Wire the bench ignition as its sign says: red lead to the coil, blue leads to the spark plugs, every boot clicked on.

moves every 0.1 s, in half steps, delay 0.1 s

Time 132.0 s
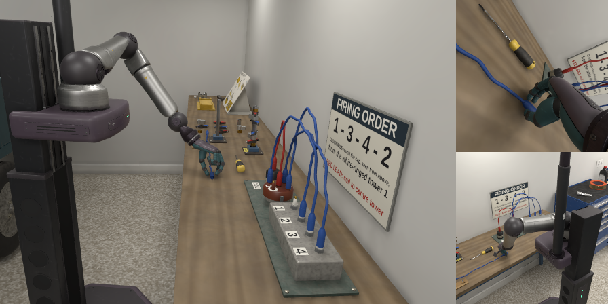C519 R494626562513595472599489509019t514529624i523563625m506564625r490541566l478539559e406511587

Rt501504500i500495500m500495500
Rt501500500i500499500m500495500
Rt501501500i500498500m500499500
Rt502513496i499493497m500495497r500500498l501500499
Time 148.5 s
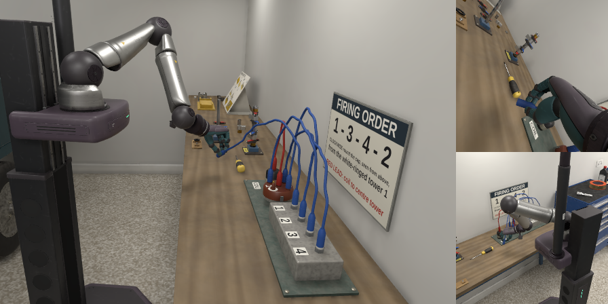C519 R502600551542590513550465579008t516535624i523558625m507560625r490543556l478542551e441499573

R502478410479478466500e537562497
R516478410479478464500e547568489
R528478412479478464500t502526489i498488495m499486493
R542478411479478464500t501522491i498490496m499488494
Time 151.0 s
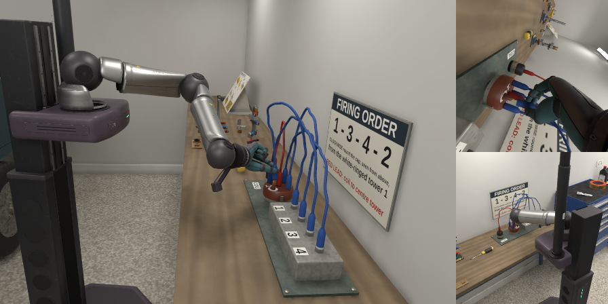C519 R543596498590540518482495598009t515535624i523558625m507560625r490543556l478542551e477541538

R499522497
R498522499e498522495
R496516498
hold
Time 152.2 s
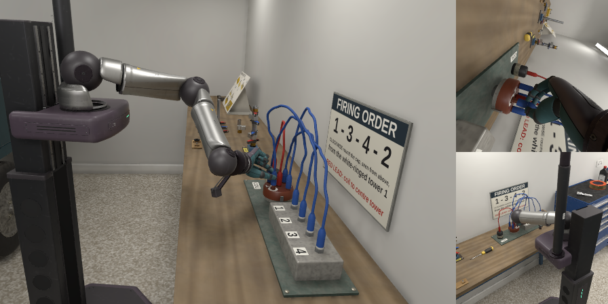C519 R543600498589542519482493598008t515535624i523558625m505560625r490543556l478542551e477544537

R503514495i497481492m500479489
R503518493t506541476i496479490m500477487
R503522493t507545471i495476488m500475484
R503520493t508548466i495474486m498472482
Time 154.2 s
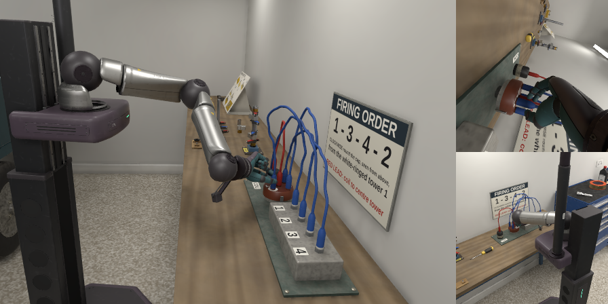C519 R543603498589541521481492598027t514527624i523568625m506570625r490542559l478540553e478545535

Ri500498500m500497500l501500505
Rr500499505
R486490496t501498500i500502500m500502500r500500502l500500504
R467474491r500500502l500500502
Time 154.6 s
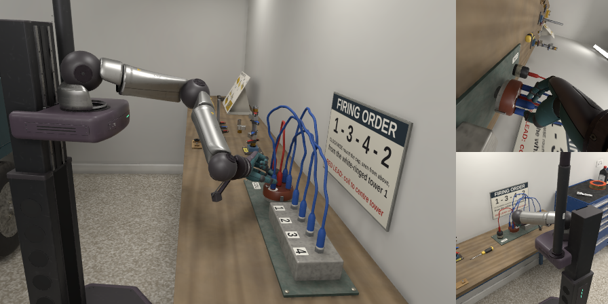C519 R542603498589541521481492598026t515526624i523567625m506568625r490540565l479539559e477545536

R441458483t500488500i500511500m500511500e517430488
R422446479t500486500i500513500m500513500e530366463
R406440478t500489500
R397438480e522328426
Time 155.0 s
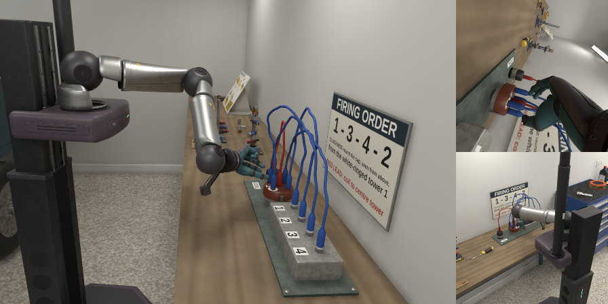C519 R531595495589541520482492598052t515513624i524580625m506581625r490540566l479539560e481528532

R389440483e508344422
R386438484e498356415
R397446485e490388422
R422458488e488414437
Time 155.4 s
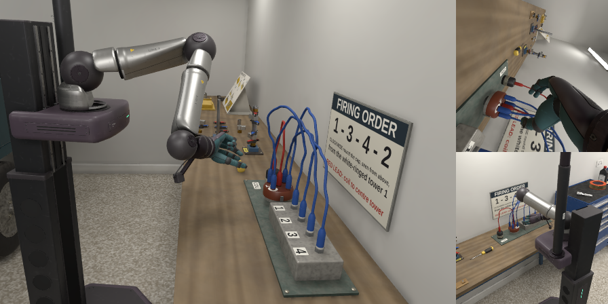C519 R512585492589541520482492598055t515512624i524581625m506582625r490540566l479539560e481504519

R451474490e490444456
Re494470475
hold
hold
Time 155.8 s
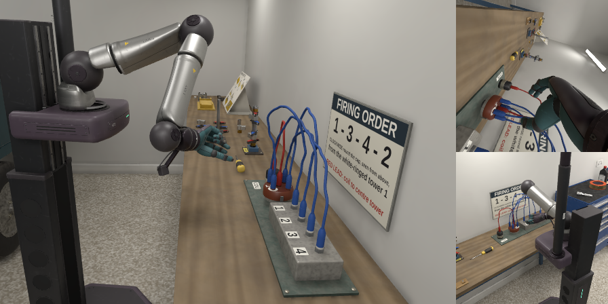C519 R506581491589541520481492598055t515512624i524581625m506582625r490540566l479539560e480497513

hold
hold
hold
hold
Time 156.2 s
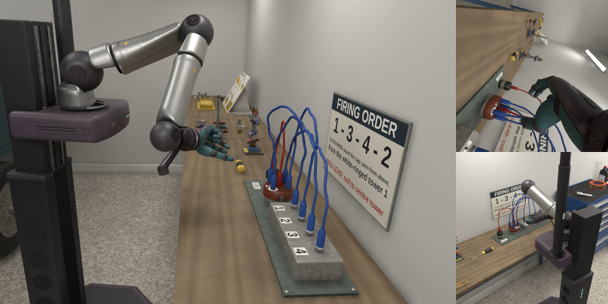C519 R506581491589541521481492598055t515512624i524581625m506582625r490540566l479539560e480497513

hold
hold
hold
hold
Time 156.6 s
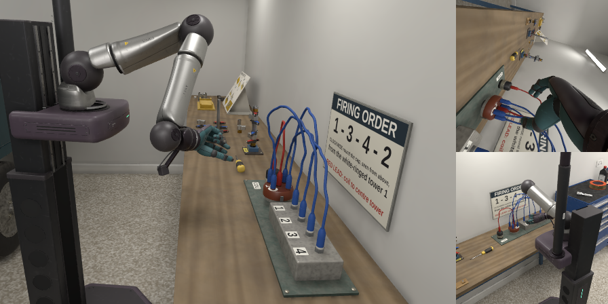C519 R506581491589541521481492598055t515512624i524581625m506582625r490540566l479539560e480497513

done
